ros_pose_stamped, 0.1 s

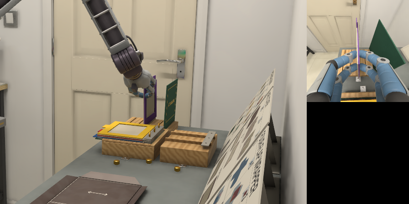R 726 -466 990, 84 -2 -55, 0 -100 4, 0, tips 18 -6 146, 18 8 146, -18 8 146, -18 -6 146. Camera -889 -939 1304, 94 26 -21, 27 -96 4
pose: {position: {x: 0.7264, y: -0.4657, z: 0.9896}, orientation: {x: 0.880, y: 0.010, z: 0.475, w: 0.016}}
gripper: {position: 0.0000}
thumb: {thumb_x: 0.0182, thumb_y: -0.0065, thumb_z: 0.1458}
index: {index_x: 0.0184, index_y: 0.0080, index_z: 0.1464}
middle: {middle_x: -0.0184, middle_y: 0.0082, middle_z: 0.1457}
ring: {ring_x: -0.0184, ring_y: -0.0063, ring_z: 0.1458}

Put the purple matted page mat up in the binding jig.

pose: {position: {x: 0.7219, y: -0.4655, z: 1.0006}, orientation: {x: 0.880, y: 0.010, z: 0.475, w: 0.016}}
thumb: {thumb_x: 0.0182, thumb_y: 0.0212, thumb_z: 0.1270}
index: {index_x: 0.0184, index_y: -0.0333, index_z: 0.1151}
middle: {middle_x: -0.0184, middle_y: -0.0321, middle_z: 0.1155}
ring: {ring_x: -0.0184, ring_y: 0.0325, ring_z: 0.1159}
